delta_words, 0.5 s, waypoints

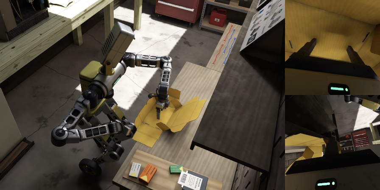R -10 1321 1069, 47 64 61, -79 1 61, 0. L 201 1332 1212, 5 100 -3, 45 0 89, 100. Base. Camera 1347, 4 70 72, 100 -5 0

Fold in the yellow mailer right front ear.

R right 62 up 8 away 13 ccw 4 open 1 L right 1 down 10 tipaway 0 open 1 B500500500
